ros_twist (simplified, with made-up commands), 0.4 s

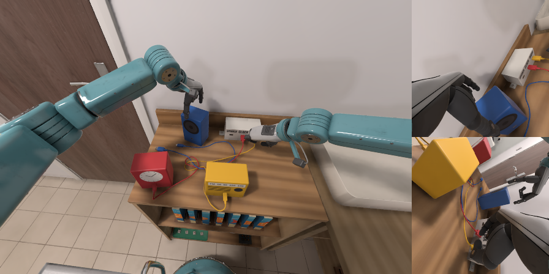R 542 -150 85, 39 -15 -91, 30 95 -3, 5, tips 18 33 107, 18 62 108, 6 44 74. L 614 97 173, 0 0 -100, -93 37 1, 60, tips 15 4 124, 15 -99 125, 6 -43 74. Base. Head 6 49. Camera 152 8 543, 66 7 -75, 10 -100 0

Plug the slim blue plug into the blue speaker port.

right_twist: {linear: {x: 0.000, y: 0.000, z: 0.000}, angular: {x: 0.00, y: 0.00, z: 0.00}}
right_gripper: {position: 0.005}
right_thumb: {thumb_x: 0.000, thumb_y: 0.000, thumb_z: 0.000}
right_index: {index_x: 0.000, index_y: 0.000, index_z: 0.000}
right_middle: {middle_x: 0.000, middle_y: 0.000, middle_z: 0.000}
left_twist: {linear: {x: 0.002, y: 0.003, z: -0.069}, angular: {x: 0.00, y: 0.00, z: 0.00}}
left_gripper: {position: 0.060}
left_thumb: {thumb_x: 0.000, thumb_y: 0.000, thumb_z: 0.000}
left_index: {index_x: 0.000, index_y: 0.000, index_z: 0.000}
left_middle: {middle_x: 0.000, middle_y: 0.000, middle_z: 0.000}
cmd_vel: {linear: {x: 0.000, y: 0.000}, angular: {z: 0.000}}
head: {pan: 0.00, tilt: 0.00}
